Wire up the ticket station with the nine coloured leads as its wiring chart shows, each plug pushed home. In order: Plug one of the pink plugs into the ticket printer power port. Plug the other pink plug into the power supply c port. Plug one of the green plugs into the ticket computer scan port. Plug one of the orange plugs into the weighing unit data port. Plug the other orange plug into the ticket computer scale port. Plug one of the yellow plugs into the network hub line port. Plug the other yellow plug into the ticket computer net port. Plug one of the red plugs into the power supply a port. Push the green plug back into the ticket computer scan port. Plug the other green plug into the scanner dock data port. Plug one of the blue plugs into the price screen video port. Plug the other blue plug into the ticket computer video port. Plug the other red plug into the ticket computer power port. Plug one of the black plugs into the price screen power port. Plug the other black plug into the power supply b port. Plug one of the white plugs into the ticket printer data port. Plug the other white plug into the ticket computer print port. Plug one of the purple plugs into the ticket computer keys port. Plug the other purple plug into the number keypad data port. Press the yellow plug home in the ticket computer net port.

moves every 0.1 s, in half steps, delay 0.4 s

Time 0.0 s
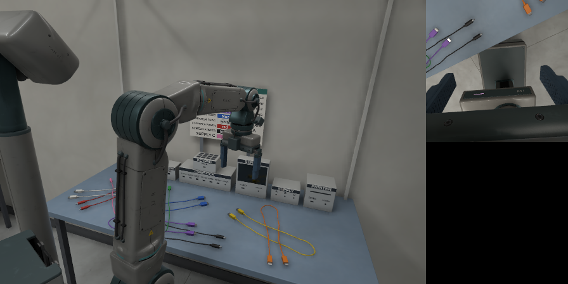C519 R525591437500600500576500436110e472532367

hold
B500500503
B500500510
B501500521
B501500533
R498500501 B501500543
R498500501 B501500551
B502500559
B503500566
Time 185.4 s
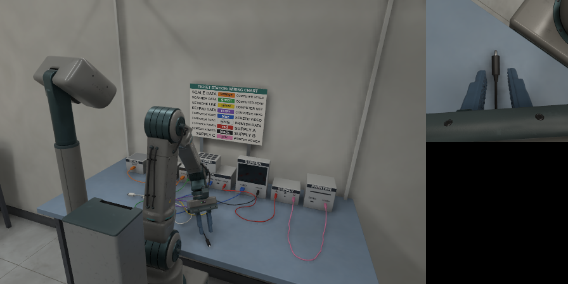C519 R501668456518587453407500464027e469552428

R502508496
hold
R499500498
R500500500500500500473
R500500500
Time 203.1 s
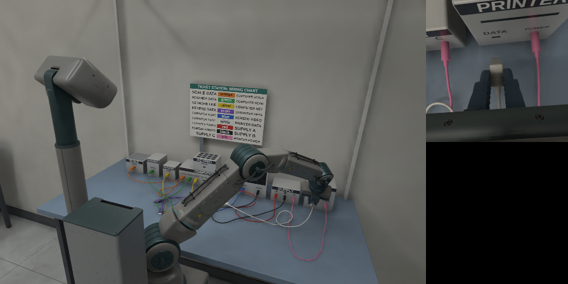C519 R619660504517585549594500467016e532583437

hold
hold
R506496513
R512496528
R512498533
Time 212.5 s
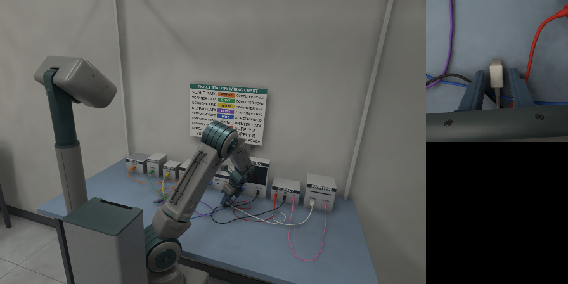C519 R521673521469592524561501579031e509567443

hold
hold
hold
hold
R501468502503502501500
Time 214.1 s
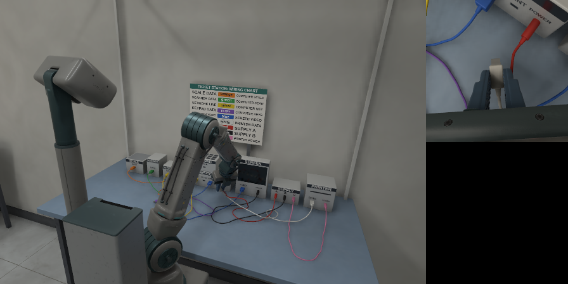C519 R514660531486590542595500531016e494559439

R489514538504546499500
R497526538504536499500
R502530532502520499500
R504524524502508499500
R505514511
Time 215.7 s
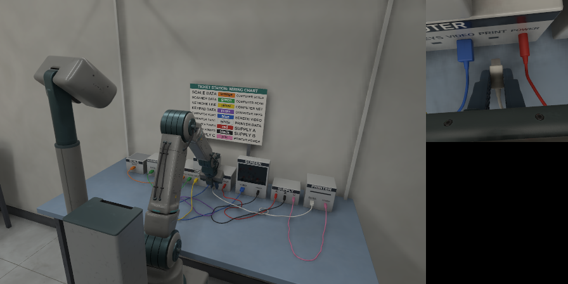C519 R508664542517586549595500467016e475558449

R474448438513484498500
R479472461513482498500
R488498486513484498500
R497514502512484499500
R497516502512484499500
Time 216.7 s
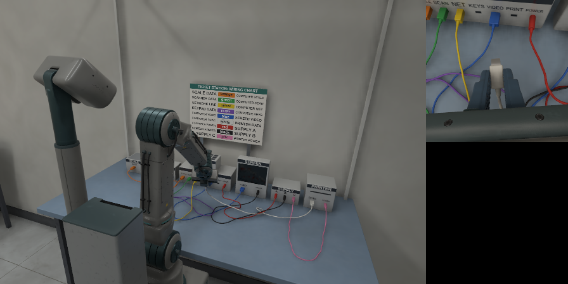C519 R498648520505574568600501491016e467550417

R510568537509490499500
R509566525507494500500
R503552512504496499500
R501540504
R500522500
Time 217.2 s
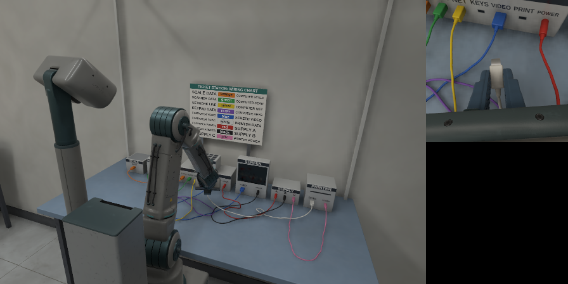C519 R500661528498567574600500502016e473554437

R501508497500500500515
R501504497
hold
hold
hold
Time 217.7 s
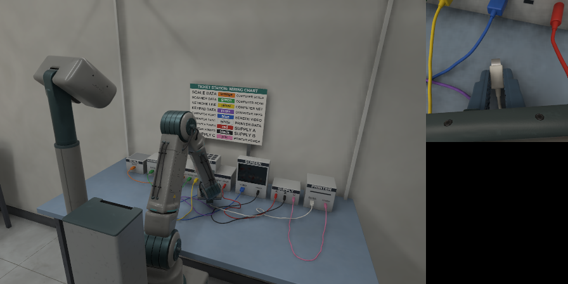C519 R501673532496564577600500505016e476560453

hold
R500498500
R498490494490500499500
R498482489481500500500
R498480489474500500500
R501486497470500498500
R502488503472500497500
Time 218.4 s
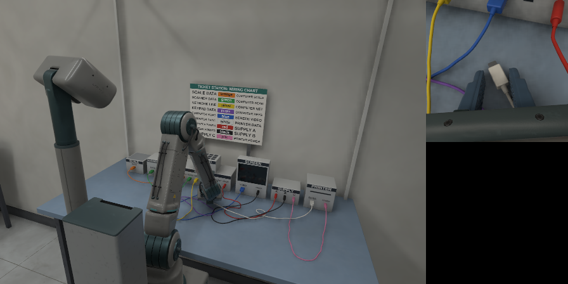C519 R501674532496564576600500505031e476560453

R502488503474500498500e483498499
R501490502478500500500e478502507
R501494502483500499500e484502508
R502498499490500499500
R502500499494500499500
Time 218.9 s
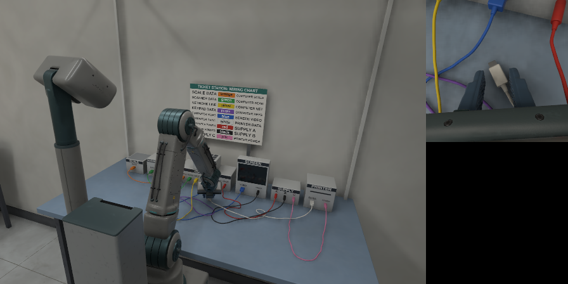C519 R501670531497579561600500505031e475556445

hold
hold
R500502500498492501500
R500504500497482499500
R500504500497476499500
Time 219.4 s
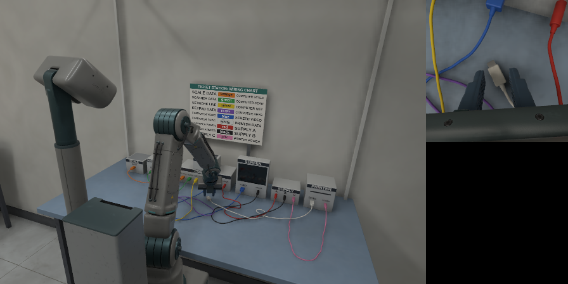C519 R501668531498587550600500505031e472557446

R497504499496474501500
R498506501496474501500
R498508501497476499500
R500510500496476498500
R500510500496476498500
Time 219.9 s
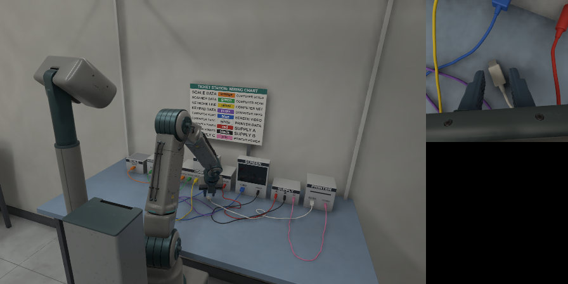C519 R501669531493587548599500516031e473557448

R499516503497482499500
R500518500498490501500
R500512500
R500506500
hold
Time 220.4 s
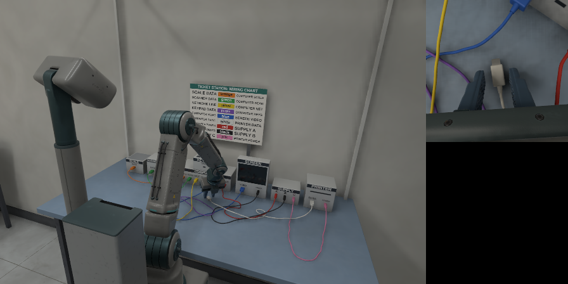C519 R501671531483589542593500538031e476559452

hold
R500500500500500500469
hold
hold
hold
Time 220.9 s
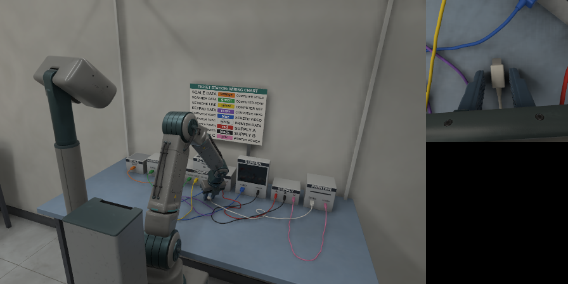C519 R501674531481590540591500542031e477561454

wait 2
R501472502500502500500
R503446505500508500500
R510440515502528499500
R515454526503546501500
R518472534506556501500
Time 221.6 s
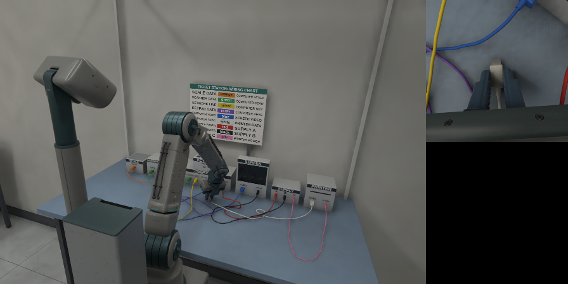C519 R501674531481590540591500542016e477561454

R520488534506558498500
R521498532504556499500
R519502528504552499500
R518506527503544498500
R515510526503534498500
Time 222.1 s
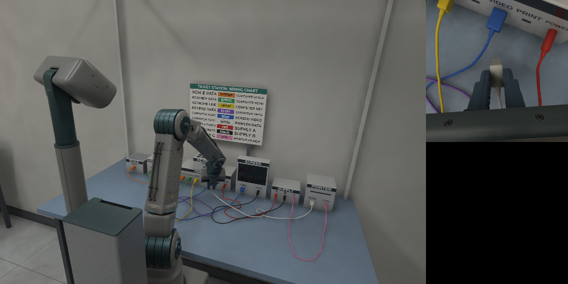C519 R504662537496588547600500509016e472558448

R511516524502522499500
R509518518
R505512511
R502504503
hold
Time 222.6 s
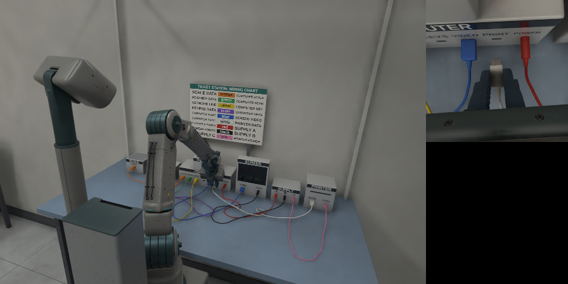C519 R508664544515587547595500470016e464560455

R499500498500502500500
R500500500
hold
hold
hold
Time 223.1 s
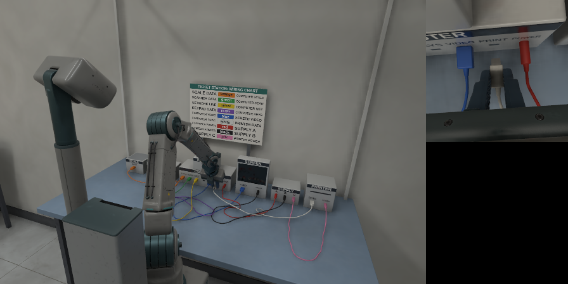C519 R509666546516587547595500468016e463562458

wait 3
R504500514
R508502531
R509502532
R508500526502500499500
R509498521
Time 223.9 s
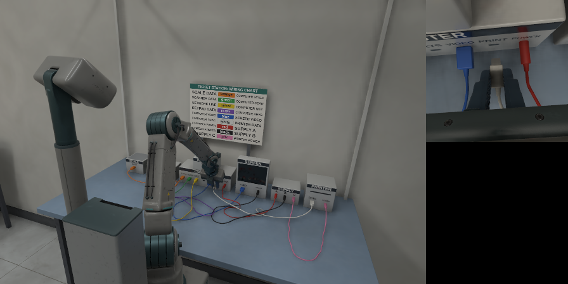C519 R509666546516587547594500467016e463562459

R509500525
R507500522
hold
hold
R501500504e497500499
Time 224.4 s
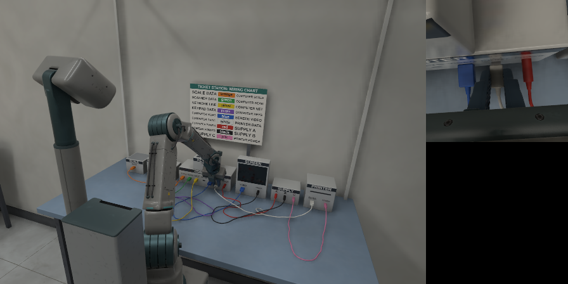C519 R511666552516587546595500467016e463565463

R499500498e496496493
R499500496
hold
hold
R498498497498500501510
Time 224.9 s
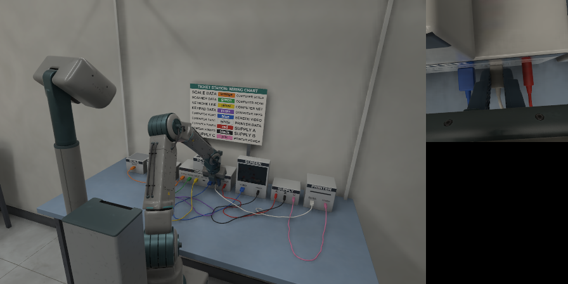C519 R511666553516587546594500467016e463566464

hold
R499498498500500500500
hold
R497488492500498500500
R488462479500494500500
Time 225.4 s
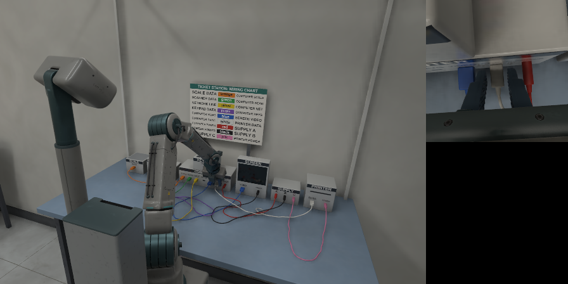C519 R511666552516587547595500467026e463565464

R469448468500478500500
R446456466500456500500
R434476472500438500505
R430490477498432501500
R428498483499430503500
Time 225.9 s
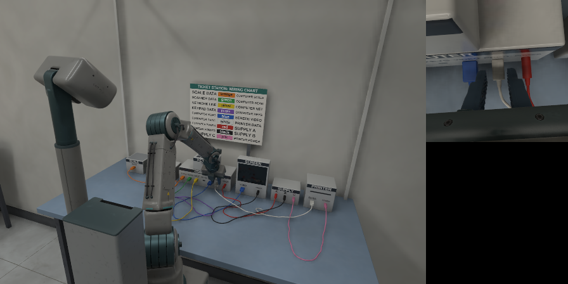C519 R510661550515587548596500471026e462563460

R428500483499430503500
R430500481501430502500e507500500
R432500480500430500500
R431500479500430500500
R432500478498432501500
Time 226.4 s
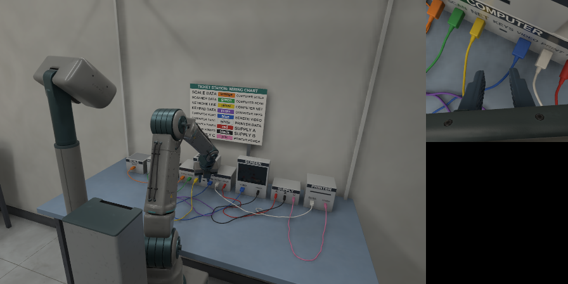C519 R492656543487587548596500526031e469557448

R434500476499432503500
R435502478498430501500
R436500475498430501500
R436498475500432500500
R437500474501432502500
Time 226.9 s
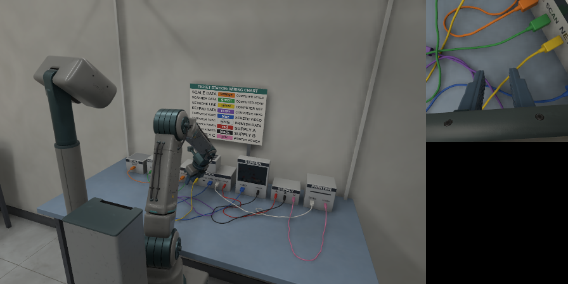C519 R474656537462587531563500578031e471558449

R437500474499432503500
R441502477498434501500
R447506478500438500500
R456516481500448500500
R466530484500458500500e484518530
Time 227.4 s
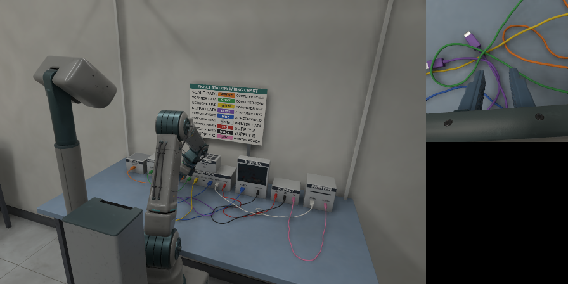C519 R458656531450587503505500600031e471560454

R479536490500472500500
R489534495
R499524498500498500500
R500512500
hold
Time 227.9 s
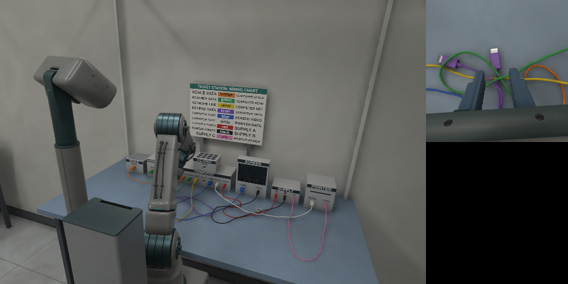C519 R446660526455587479458500591031e468564462

hold
R502496492500486500500
R501492483500468500500
R501486473498452501500
R502484467498442501500
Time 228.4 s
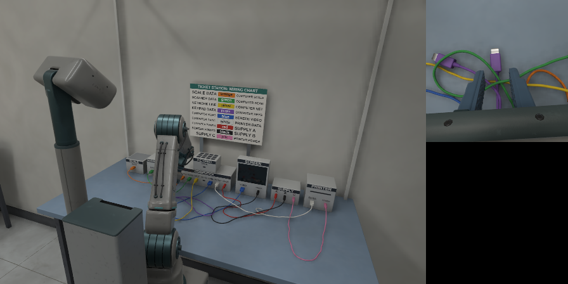C519 R445665525455587478456500590031e467566465

R503484465500438500500
R504482466500436500500
R504482466500436500500
R503484469498436501500
R502488470498440501500e481494493
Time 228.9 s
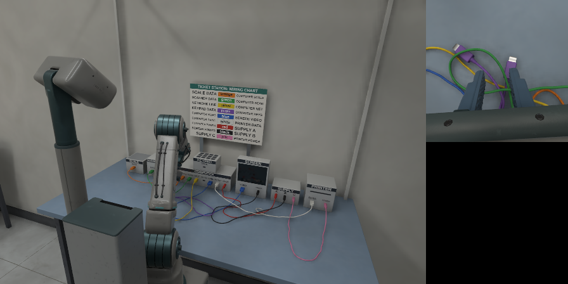C519 R446662519466587463426500568031e467566465

R502496474500448500500
R504512481500460500500
R504526485500470500500
R503532491499482498500
R499528496
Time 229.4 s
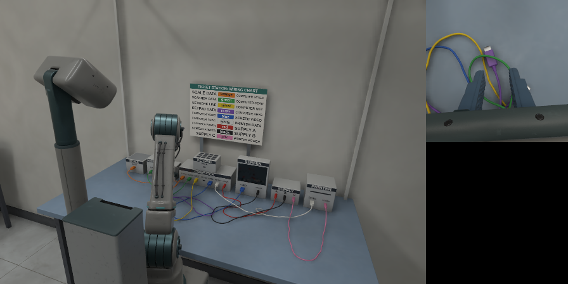C519 R446658511490587451402500518031e464565464

R500518500
hold
hold
hold
R496514493501500487496
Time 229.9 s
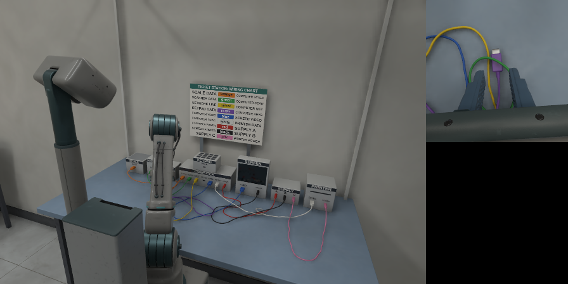C519 R447664509501586450400500499031e462566465

R493528486501500476500
R493534483501500468500
R502534484500500471500
R506528487500500481500
R506520491
R504512495
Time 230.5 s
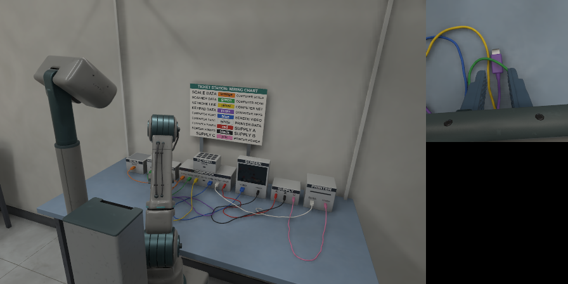C519 R446668507508586450400509499027e459567466

hold
R502508496499500498473
hold
hold
hold
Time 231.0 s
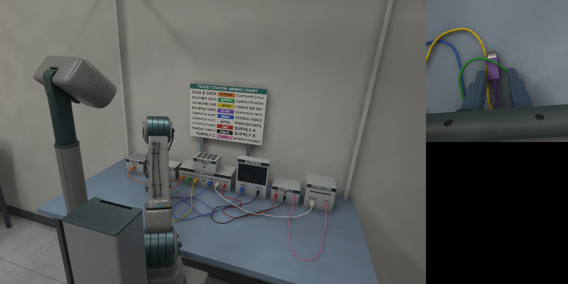C519 R447673505520584450403523500027e455569468

hold
hold
R502504496500500500531
hold
hold
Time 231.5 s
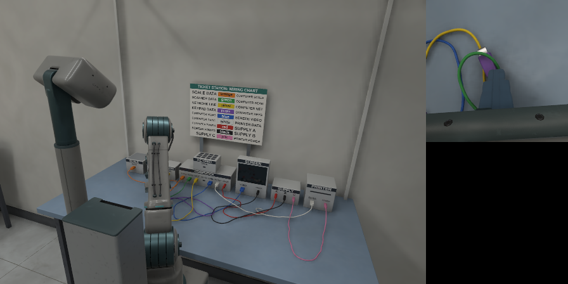C519 R447674505520584450403523500000e455569469

hold
R496506501499500503500
R495490511500500522500
R492468524502500542500
R498456530501500538500
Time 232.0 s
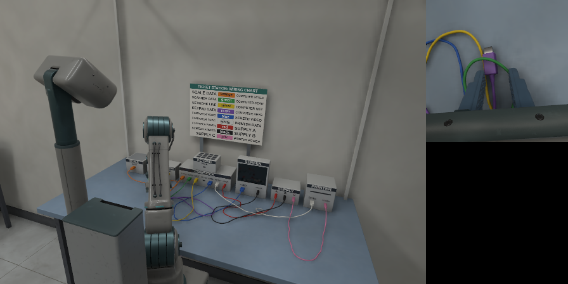C519 R448673504521584450403524500030e455569468

R504460524500500522500
R502478513
R501490504
hold
hold
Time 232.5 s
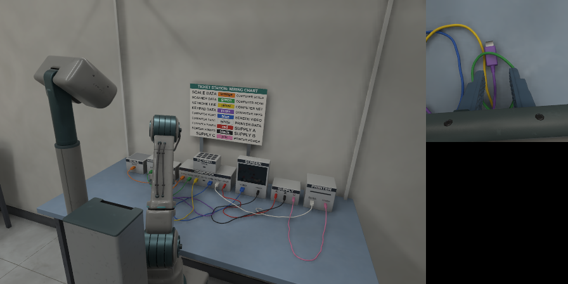C519 R447667509502587450400502499031e461567467

R504514485506498501500
R507528471513494501500
R509534463513494501500
R508536466510494501500
R506532472
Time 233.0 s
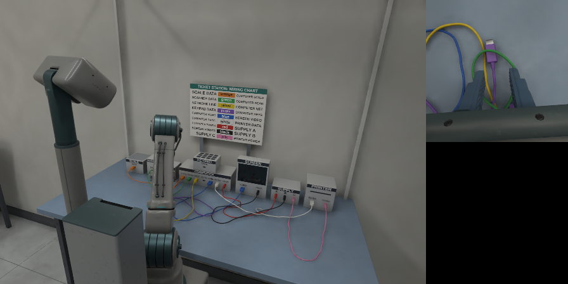C519 R447665510501587450400500499031e462567467

R503524479
R499514488
R501506494
hold
hold
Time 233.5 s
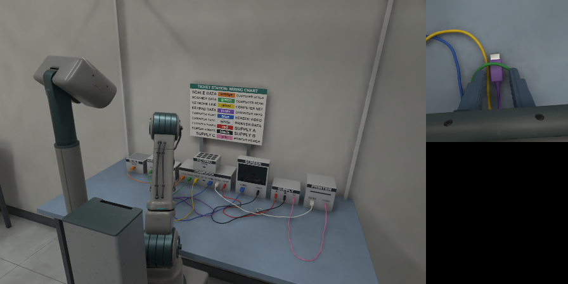C519 R449674501502590457400500495031e463564461

R501504497502500499490
R501504497502500499490
R501502497500500500490
R500502500499500498490
R500502500499500498491
R500502500500500500492
